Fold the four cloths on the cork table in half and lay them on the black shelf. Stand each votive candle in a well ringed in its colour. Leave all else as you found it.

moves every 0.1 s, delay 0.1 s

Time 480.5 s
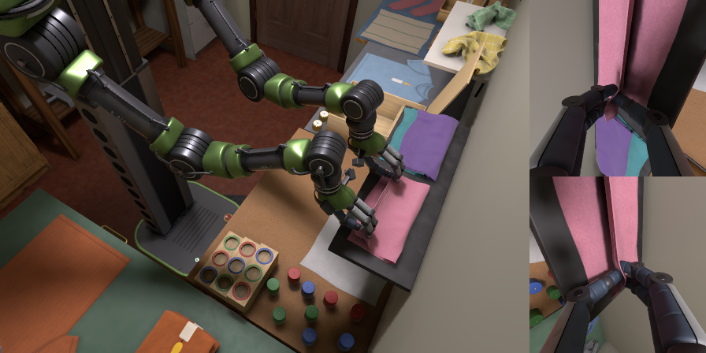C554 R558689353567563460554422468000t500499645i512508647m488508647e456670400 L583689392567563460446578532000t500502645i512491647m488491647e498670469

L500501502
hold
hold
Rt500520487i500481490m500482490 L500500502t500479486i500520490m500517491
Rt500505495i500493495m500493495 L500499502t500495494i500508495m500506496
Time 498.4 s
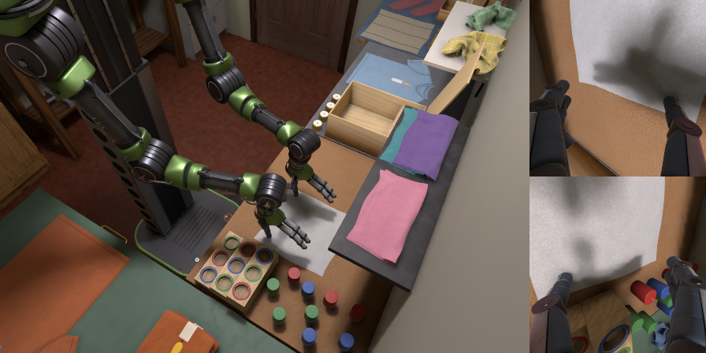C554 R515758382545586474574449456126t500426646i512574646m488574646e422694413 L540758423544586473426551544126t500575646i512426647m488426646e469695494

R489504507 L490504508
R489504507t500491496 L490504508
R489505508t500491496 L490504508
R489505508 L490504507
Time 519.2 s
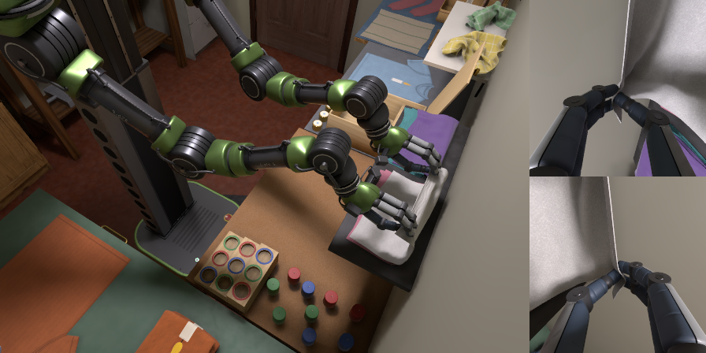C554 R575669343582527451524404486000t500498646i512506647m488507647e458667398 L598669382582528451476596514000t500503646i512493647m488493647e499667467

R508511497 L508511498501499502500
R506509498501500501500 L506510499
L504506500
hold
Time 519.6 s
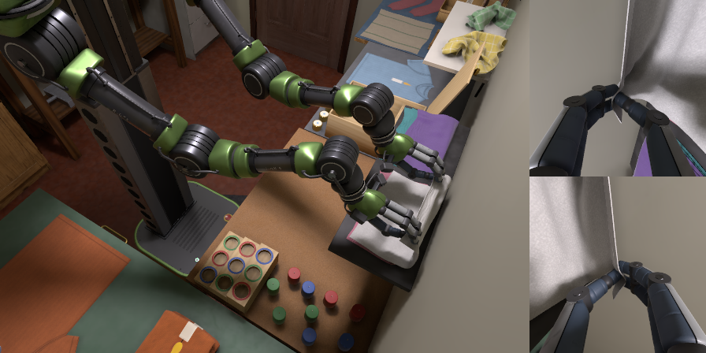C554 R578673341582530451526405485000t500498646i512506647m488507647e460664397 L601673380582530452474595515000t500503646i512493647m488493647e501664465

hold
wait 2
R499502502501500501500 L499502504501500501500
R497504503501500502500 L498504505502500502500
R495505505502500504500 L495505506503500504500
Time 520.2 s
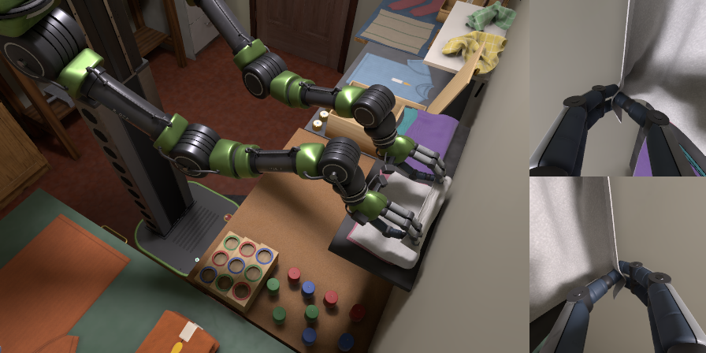C554 R578673341582531451526405484000t500498646i512506647m488507647e461663397 L602673380582531452474595515000t500503646i512493647m488493647e502664465

R492507507503501505500 L493507507503500505500
R490508509504501507500 L491508509504500507500
R488509511505500508500 L490510510504500508500
R488510512505500508500 L490510511505500508500
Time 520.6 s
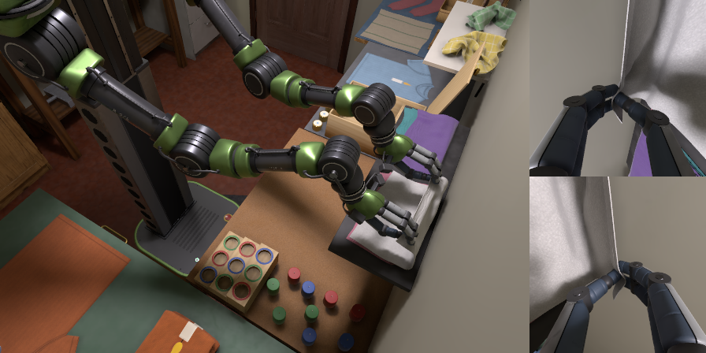C554 R576675342580536452531407481000t500498645i512506647m488507647e461664397 L600675381580536453469593519000t500503646i512493647m488493647e502664465

R487511512505500508500 L490511511505500508500
R487511512505500508500 L489511511505500508500
R486512512505500508500 L489512511505500508500
R486512513505500508500 L488512512505500508500
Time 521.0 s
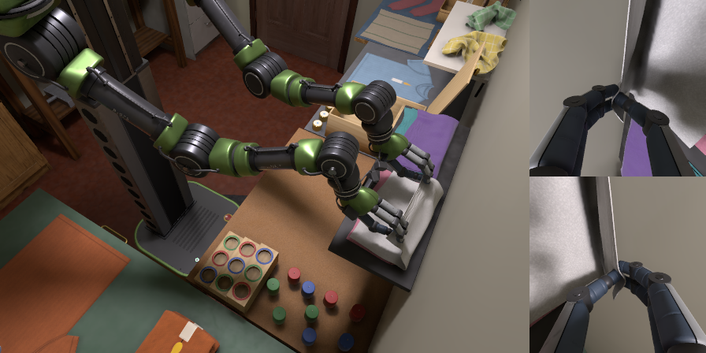C554 R572678345576546454539411477000t500498645i512506647m488507647e460664398 L596678384576546454461589524000t500503646i512493647m488493647e502663465

R485512513505500508500 L488512512505500508500
R485512514505500508500 L488513513505500509500
R484513514505500508500 L488513513505500509500
R485513514504500508500 L488513512505500508500
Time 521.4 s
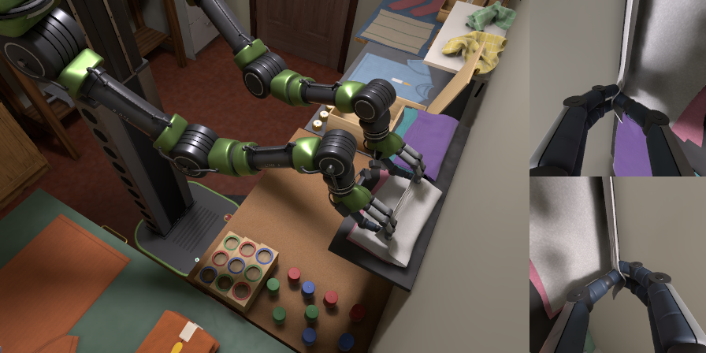C554 R567682349572554457547416472000t500498645i512506647m488507647e460665398 L592682387572555457453584528000t500503646i512493647m488493647e502664466

R485512513504500508500 L489512511505500507500
R488510511503500506500 L490510510504500506500
R490508508503500505500 L492508508
R494506506 L495506506502499503500
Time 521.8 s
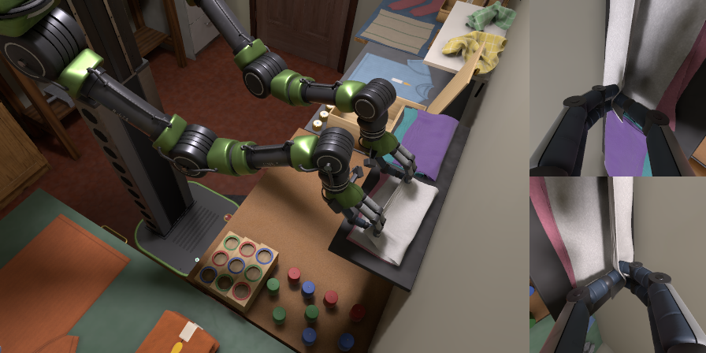C554 R562686353567562460553422468000t500498645i512506647m488507647e459666399 L588685390567562460447578533000t500503646i512493647m488493647e502664466

hold
hold
L500501503500500500500
hold
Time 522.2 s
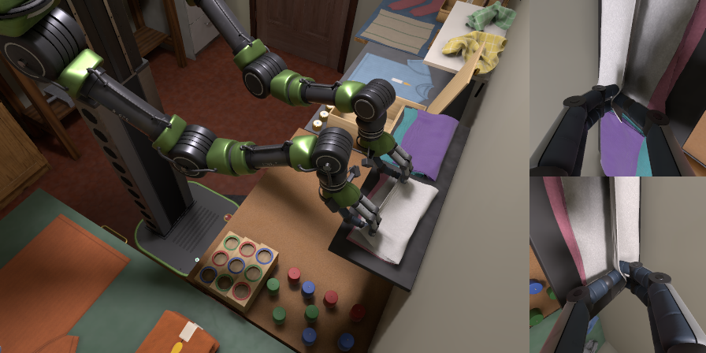C554 R561687354566564461555423467000t500498645i512506647m488507647e459667399 L587687391565565461445576534000t500503646i512493647m488493647e502664466

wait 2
Rt500521486i500482490m500482490 Lt500478486i500518491m500517491
R500500501t500506494i500494495m500494495 Lt500493494i500506496m500506496
Rt500488499i500508499m500508499 L501500502t500512499i500492499m500492499
Rt500485500i500514500m500513500 Lt500518500i500487500m500488500
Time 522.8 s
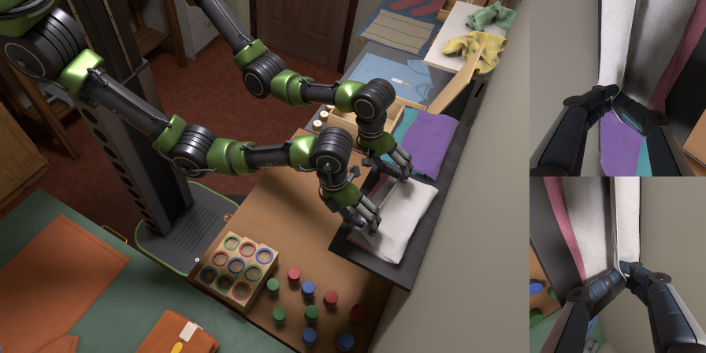C554 R561687354566564461555423467000t500498645i512506647m488507646e459667399 L587687391565565461445576534000t500503645i512493647m488492647e502665466

Rt500480501i500515500m500515501 Lt500519501i500485501m500486501
Rt500487502i500510501m500510501 Lt500512501i500490501m500491501
Rt500494501i500504500m500504500 Lt500504500i500496500m500496500
hold
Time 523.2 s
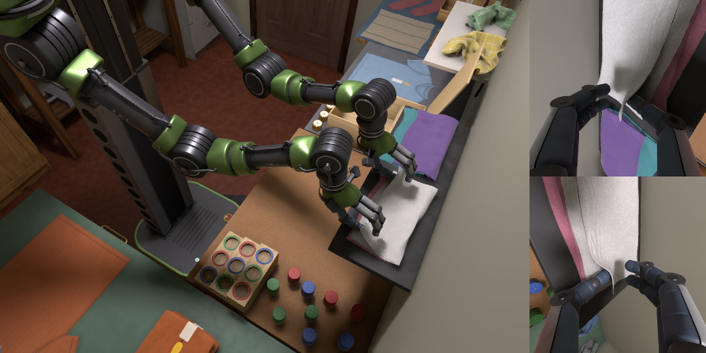C554 R561687354566564461555423467023t500480645i512520646m488520646e459667399 L588686391565565461445576534024t500521645i512480647m488480647e502664466

R500500502i500499500m500499500 L499500502t500499500i500501500
R499499502 L498499502
R499498502 Lm500501500
R499497503 L498498503
R499497503 L498497503
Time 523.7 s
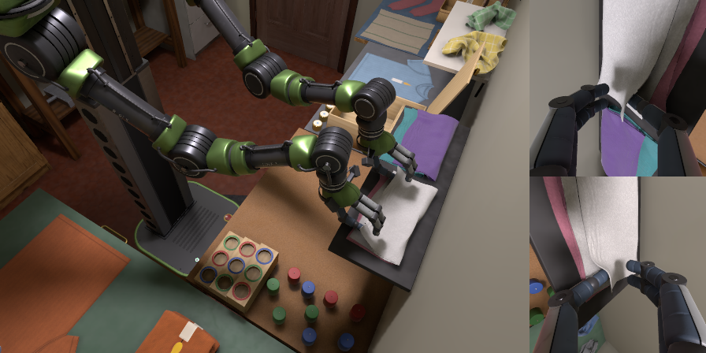C554 R560687354566564461555423467024t500479645i512520646m488520646e459667399 L587686391565565461445576534025t500521645i512480647m488480646e502664466

R499497503
R498497503 L498498503
R497498503 L497498504
R494499505 L494499505
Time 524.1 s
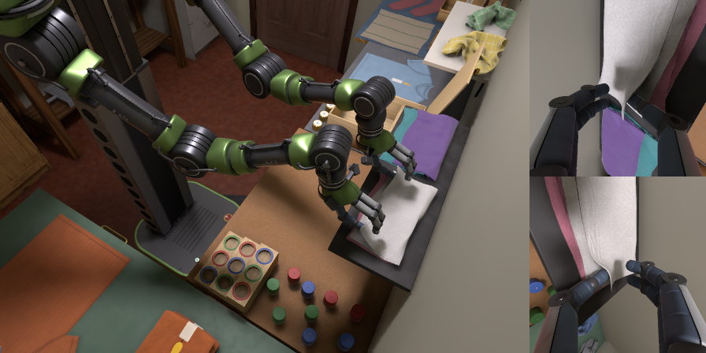C554 R560685354566564461555423467024t500479645i512520646m488520646e459667399 L587685391565565461445576534024t500521645i512480647m488480646e502665466

R491500507 L490499508
R485500511 L485500511499500499500
R479501515499500498500 L478501515499500498500
R473500518498500496500 L473501519497500496500
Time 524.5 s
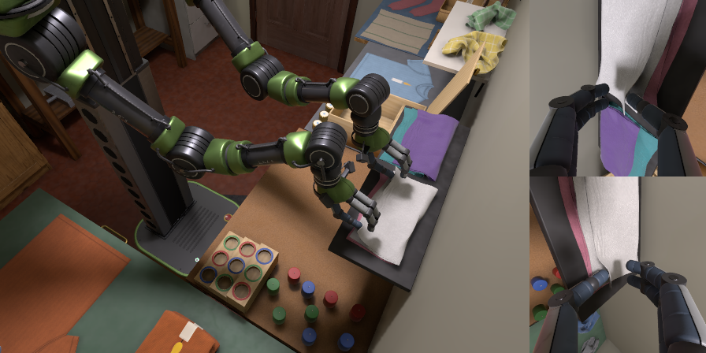C554 R557685356566564461555423467024t500479645i512520646m488520646e457669400 L583685393566564461445577533024t500521645i512480647m488480646e500667467

R468501521496500494500 L467501522497500495500
R464501524495500493500 L464502524496500494500
R462503525495500493500 L462503525495500493500
R461504525495500492500 L462505525495500492500
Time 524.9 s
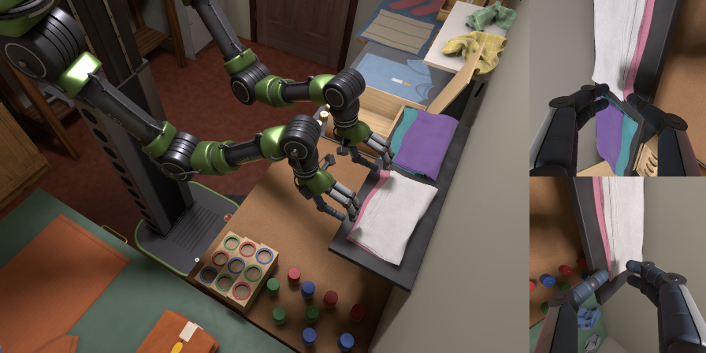C554 R546685362570558458550419470024t500479645i512520646m488520646e448679405 L573685399569559458450581531024t500521645i512480647m488480646e492677473

R462506524495500492500 L463506525495500491500
R470506520495500493500 L470506520496500492500
R481504513 L481504513497500495500
hold
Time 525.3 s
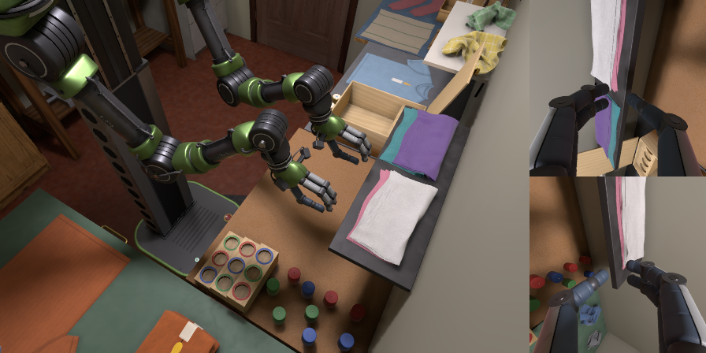C554 R535686369574550455543413475024t500479645i512520646m488520646e434689410 L561686406574550455458587526024t500521645i512480647m488480646e480688482

hold
L501502502
hold
R499501502500501500500t500496500i500505500m500505500 L499501503t500504500i500496500m500495500
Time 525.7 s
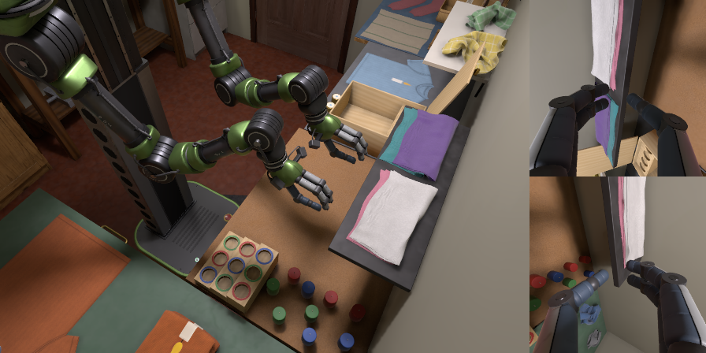C554 R534687370575549455542413475024t500479645i512520646m488520646e431691412 L561686407575549455458587526024t500521645i512480647m488480646e477690484

R496504503500502500500t500487500i500513500m500513500 L496503506t500513500i500487500m500487500
R493509503501504500500t500486500i500514500m500514500 L494505510t500521500i500479500m500479500
R490514503501506500500 L491509516t500526500i500474500m500474500
R487519504501508501500 L488512521t500527500i500472500m500472500
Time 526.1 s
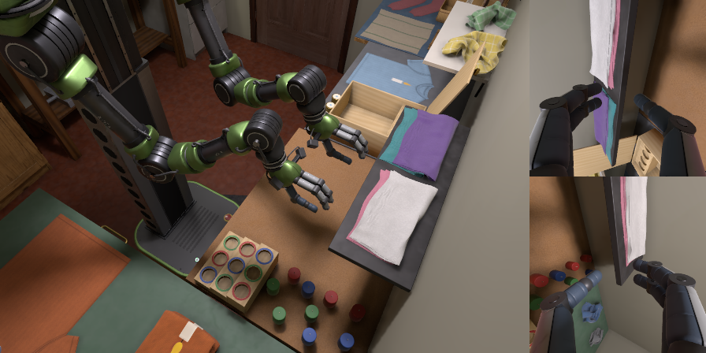C554 R532688370574549453541413474047t500467646i512531647m488531647e430691412 L559687408575549455458587526052t500536646i512466647m488466647e476690485

R483525505501511501500 L485516526t500526500i500471500m500475500
R479529506501513501500 L482518530t500524500i500476500m500477500
R476532506501515502500 L479520534499499500500
R474533506502517502500 L477522537t500510500i500489499m500489500
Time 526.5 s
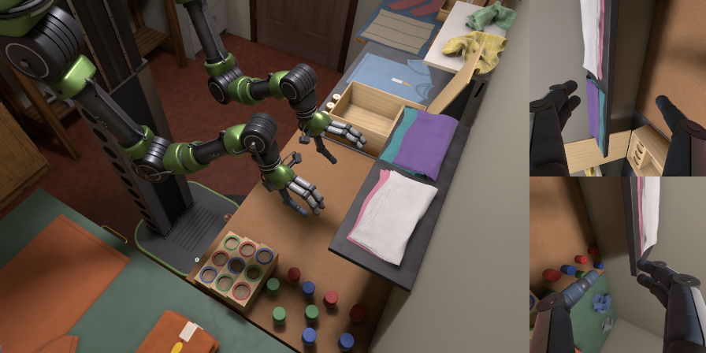C554 R527696371567550445539414468053t500464645i512534647m488534646e425693414 L554692416575549455458587526116t500567646i512433647m488436647e471694492

R474532506503519501500 L476522537t500506499m500493499
R475529505505519500500 L477521536m500495500
R476525505508519499500 L478520535500500501500
R477522504511519497500 L478520534m500499500
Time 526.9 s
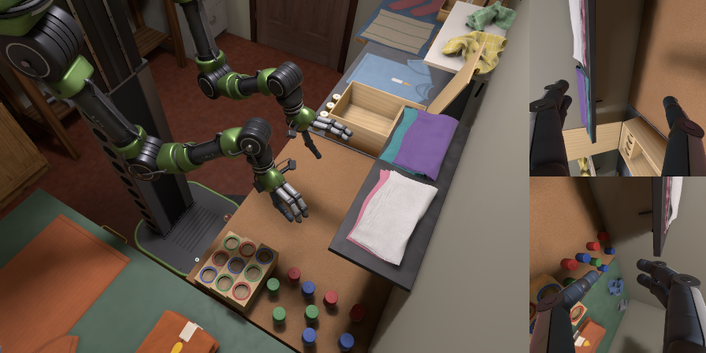C554 R518706372554553435532415457053t500464645i512534647m488534646e418696417 L546699428575548455458588524126t500575645i512425647m488426647e461699502

R477520503512518496500 L478519532
R478519503513518495500 L479519532501500501500
R478518503513518495500 L479518532
R478518503513518495500 L479518531
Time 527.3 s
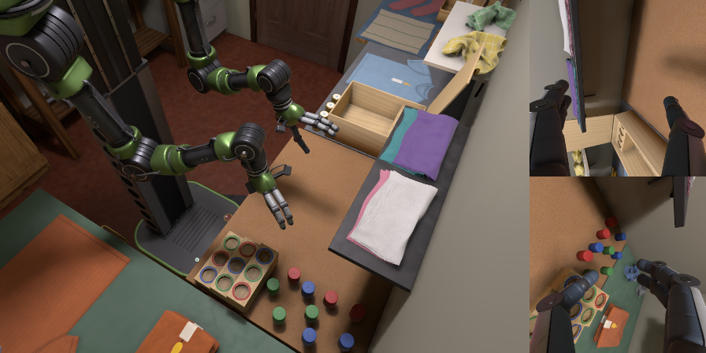C554 R510712372543560433518421441053t500464645i512534647m488534646e414697417 L539704438575549455457587525126t500575645i512425647m488426647e451700512

R479517503513518495500 L479518530
R479517502512518495500 L480518530500500501500
R480516502512518495500 L481517530
R480515502513518495500 L481517529501500501500
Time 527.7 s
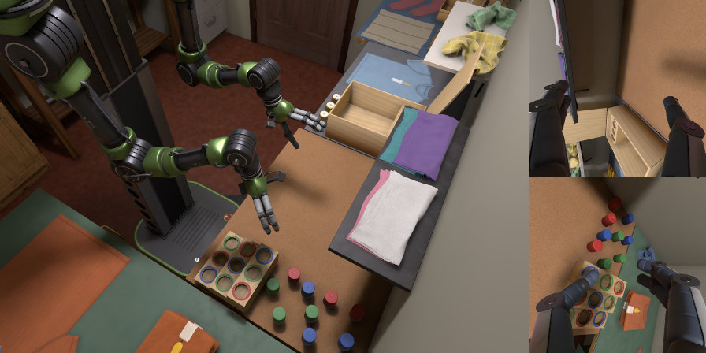C554 R503718373533568434500430428053t500464645i512534647m488534646e409699417 L532710447574550456457587525126t500575645i512425647m488426647e440700521

R481515503513518495500 L481517528501500501500
R481514502513518495500 L482517527
R482514502513517495500 L483516527
R482513501513518495500 L484516526500500501500
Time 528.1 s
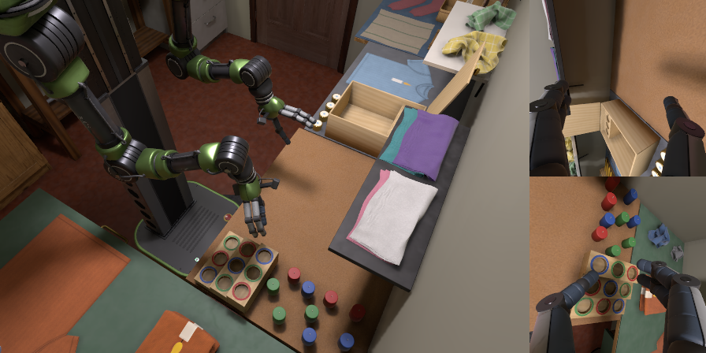C554 R496723373524575439481442421053t500464645i512534647m488534646e404700418 L525715456574551456456586526126t500575645i512425647m488426647e430698528

R484512501513518495500 L484515525501500501500
R484512501513518495500 L485514524
R485511501512518495500 L486514523501500501500
R486510501512518495500 L487513522
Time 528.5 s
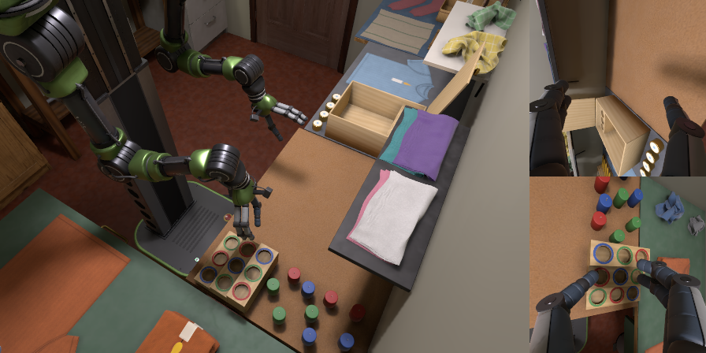C554 R490726374517583447462456419053t500464645i512534647m488534646e399700418 L519719463574552456456586526126t500575645i512425647m488426647e421695534

R487509501512518495500 L488513521
R488509500513517495500 L488512520500500501500
R489509500513517495500 L489511519
R490508500513518495500 L491510517501500502500
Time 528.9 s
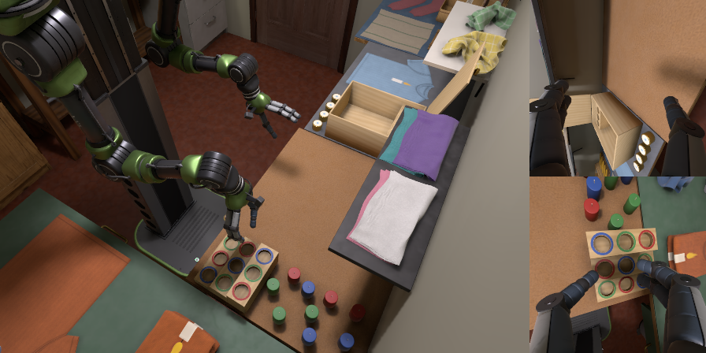C554 R485729374512589456444470423053t500464645i512534647m488534646e395700419 L515722469573552456455585527126t500575645i512425647m488426647e412692537

R491506500513518495500 L492509516
R492505499512518495500 L493508514
R493505499512517495500 L494507512
R495504499511515496500 L496506511
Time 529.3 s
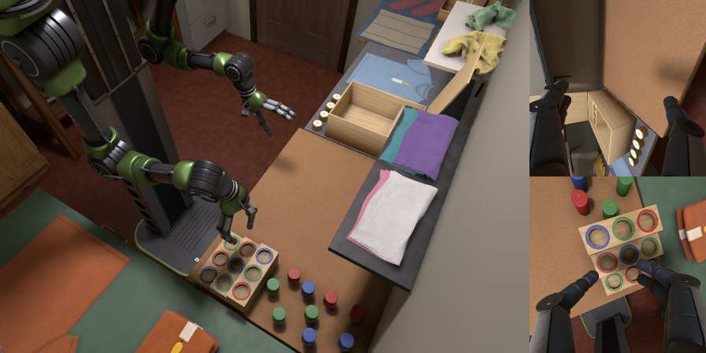C554 R482731374510594467427484433053t500464645i512534647m488534646e392701420 L511725474573553457454585527126t500575645i512425647m488426647e407689538

R497504499510514496500 L497505509501500501500
R498503499509512497500 L499505508
R499503499508511497500 L500504506
R500502499506509498500 L501503505500500501500
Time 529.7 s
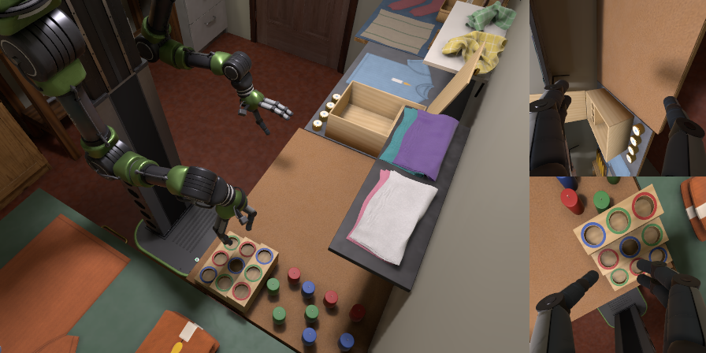C554 R480732373510597477417495444053t500464645i512534647m488534646e391701421 L509726476572554457454584528126t500575645i512425647m488426647e403687538

R500502499505507498500
R501501500504506499500
R501501500 L502502503
R502501501501502500500
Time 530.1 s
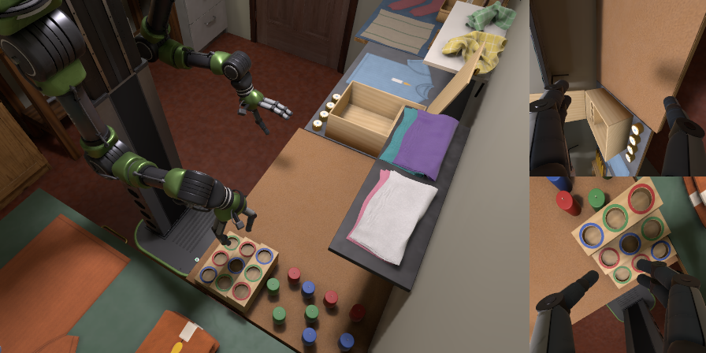C554 R479732373510598482413500451053t500464645i512534647m488534646e390701421 L509726476572554457453584528126t500575645i512425647m488426647e403687538

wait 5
R502502500
hold
hold
hold
B501500500
B508500500
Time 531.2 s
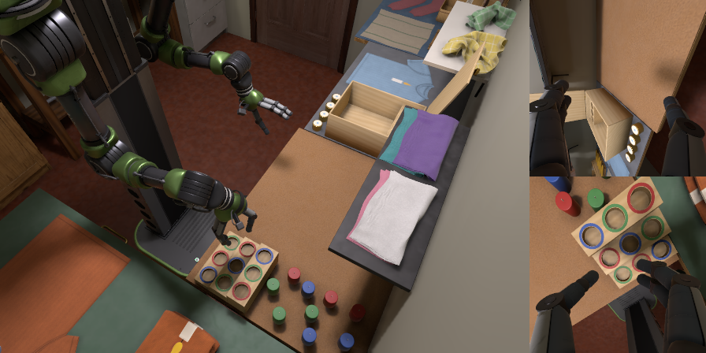C554 R480732373510598482412500452053t500464645i512534647m488534646e390701421 L509726476572554457453584528126t500575645i512425647m488426647e403687538

B520500500
B535500500
B546500501
B553500502
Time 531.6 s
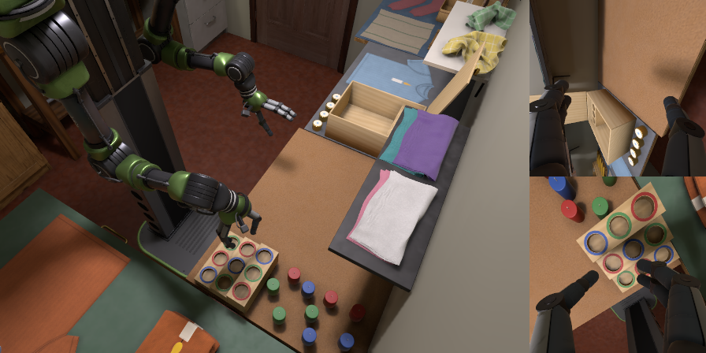C554 R485731369511598482412501452053t500464645i512534647m488534646e397701417 L514725473572554457454584528126t500575645i512425647m488426647e409687534

B554500501
B552500501
B545500501
B534500501
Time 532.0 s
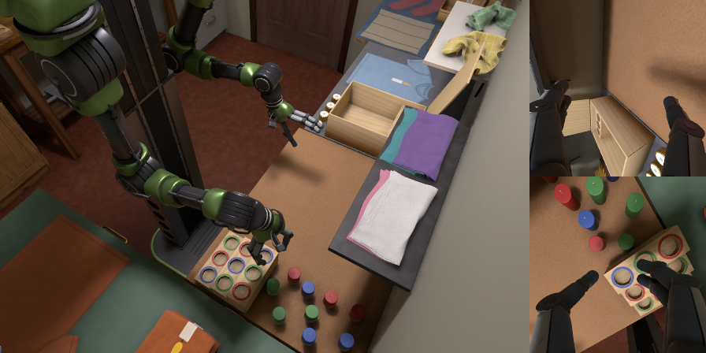C554 R507733357510598482413500452053t500464645i512534647m488534646e416701406 L536726461572555457453584528126t500575645i512425647m488426647e428687522

B520499500
hold
hold
hold
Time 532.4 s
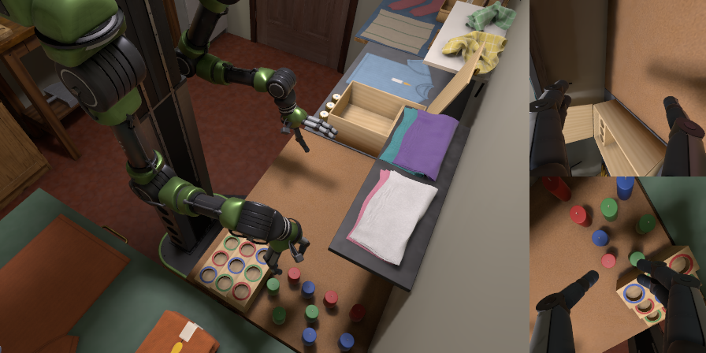C554 R515732352510598482413500451053t500464645i512534647m488534646e424701400 L544726455572555458453584528126t500575645i512425647m488426647e436686517

L502502504
hold
hold
hold
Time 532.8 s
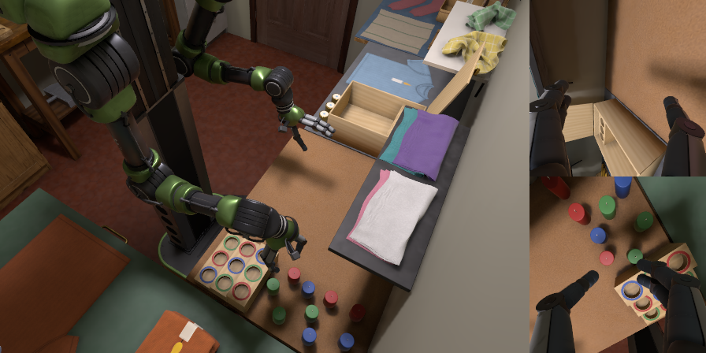C554 R514732353510598482413500451053t500464645i512534647m488534646e424701400 L542726456572554457453584527126t500575645i512425647m488426647e436687517

hold
hold
R502501501
R506505499
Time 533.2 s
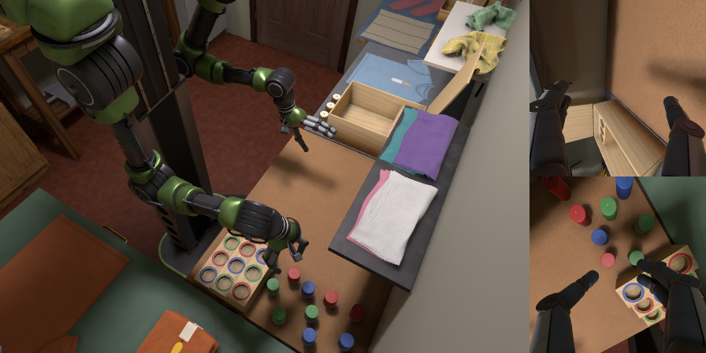C554 R514732352510598482413500451053t500464645i512534647m488534646e425701400 L543726456572554457453584528126t500575645i512425647m488426647e436687517

R512509496
R516513494
R519516492
R520519492
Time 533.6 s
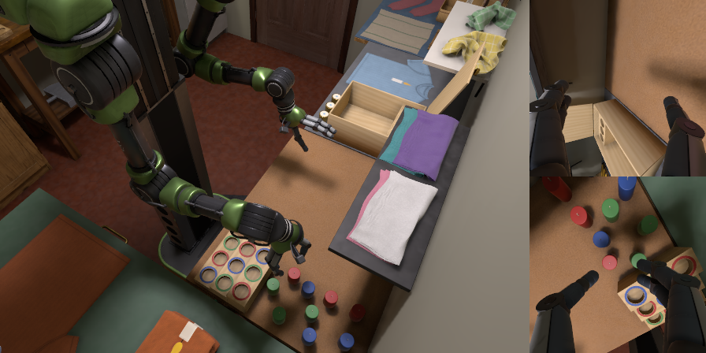C554 R517734351510598482413500451053t500464645i512534647m488534646e427701399 L543726456572554457453584528126t500575645i512425647m488426647e436687517

R520520492
R520521492499500499500
R519522492
R518523492
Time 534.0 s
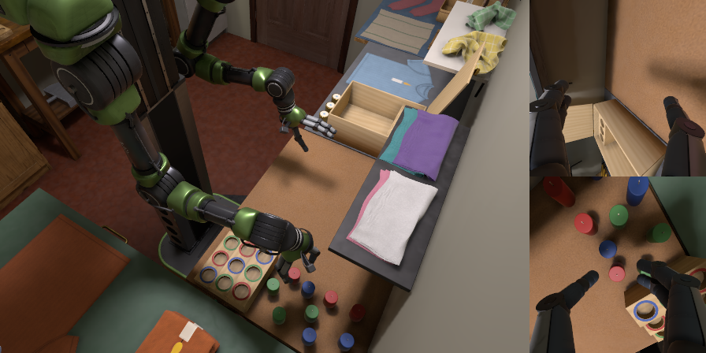C554 R524740348510598482413500451053t500464645i512534647m488534646e432700396 L543726456572554457453584528126t500575645i512425647m488426647e436687517

R517524491
R517525491
R513527493
R509527496
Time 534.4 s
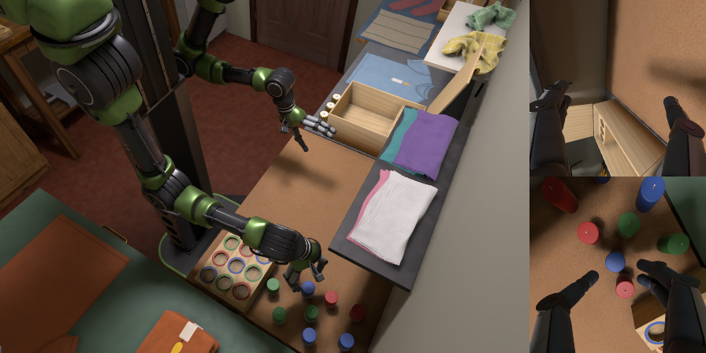C554 R530748345510598482413500451053t500464645i512534647m488534646e436700394 L543726456572554457453584528126t500575645i512425647m488426647e436687517

R505527499
R502525500
R501521501
R500517501
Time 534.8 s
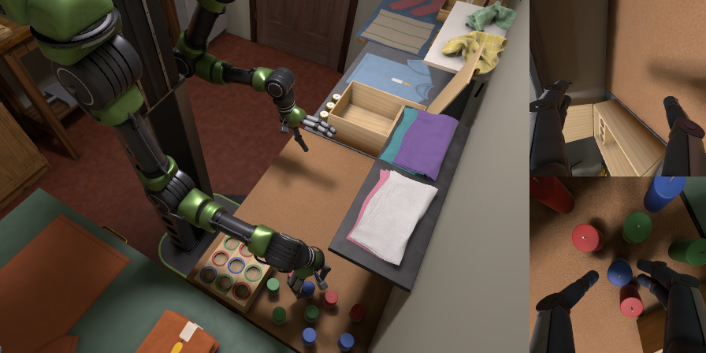C554 R532757343510598482413500451053t500464645i512534647m488534646e438699392 L543726456572554457453584528126t500575645i512425647m488426647e436687517

hold
hold
R500502502
hold
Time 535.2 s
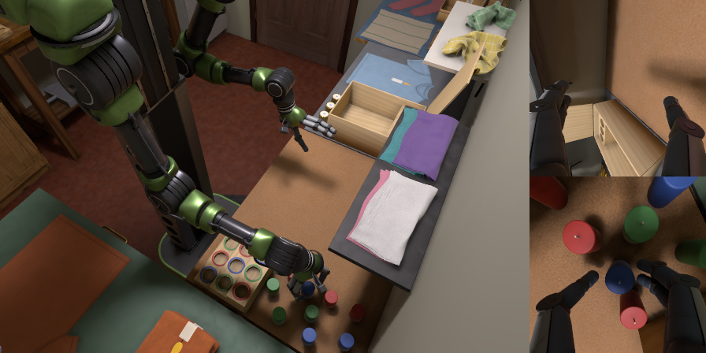C554 R532761343511598482413500451053t500464645i512534647m488534646e439699392 L543726456572554457453584528126t500575645i512425647m488426647e436687517

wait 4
R499499502
hold
hold
hold
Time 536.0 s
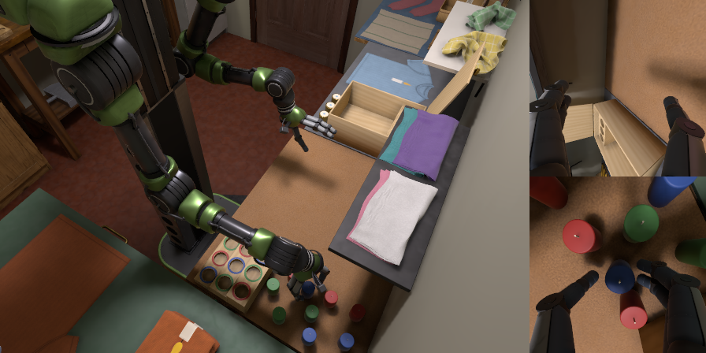C554 R532761343511598481413500451053t500464645i512534647m488534646e438699392 L543726456572554457453584528126t500575645i512425647m488426647e436687517

hold
Rt500505500i500495500m500495500
hold
Rt500505500i500495500m500495500
Rt500505500i500495500m500495500
Rt500505500i500495500m500495500
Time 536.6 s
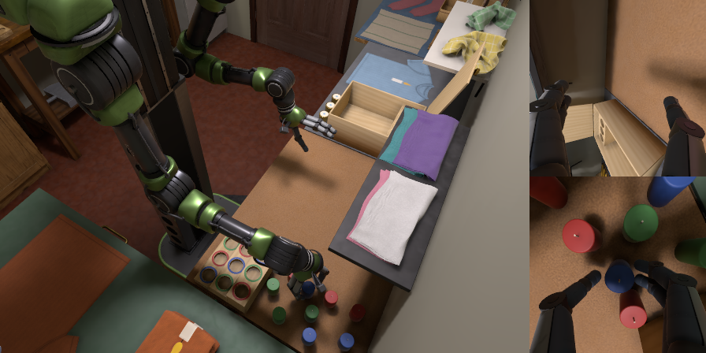C554 R532761343511598482413500451045t500469646i512530647m488530647e438699392 L543726456572554457453584528126t500575645i512425647m488426647e436687517

Rt500505500i500495500m500495500
Rt500505500i500495500m500495500
Rt500505500i500495500m500495500
Rt500501500i500495500m500499500
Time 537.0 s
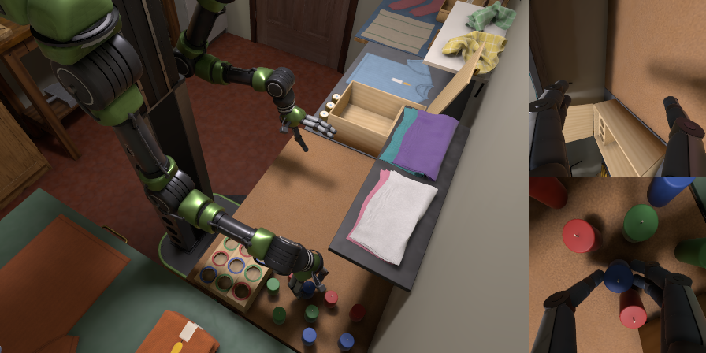C554 R532761343511598482413500451034t500474646i512525647m488526647e438699392 L543726456572554457453584528126t500575645i512425647m488426647e436687517

Ri500498500
Rt500505498i500498499m500496499
Rt500510497i500495498m500493498
hold
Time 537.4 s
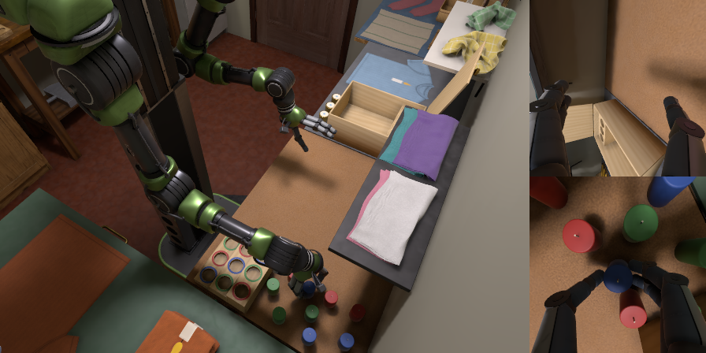C554 R532761343511598482413500451032t500474646i512523647m488525647e438699392 L543726456572554457453584528126t500575645i512425647m488426647e436687517

Rt500508498
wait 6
R500496501
R500491501
R500483501
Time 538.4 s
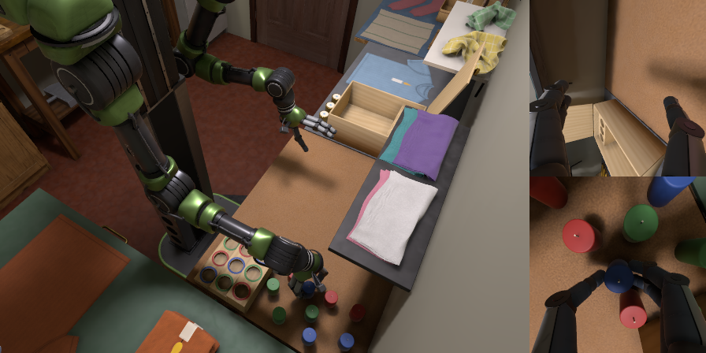C554 R532761343511598482413500451030t500476645i512523646m488525647e438699392 L543726456572554457453584528126t500575645i512425647m488426647e436687517

R500477502
R498469502
R495464502
R491464501500499501500
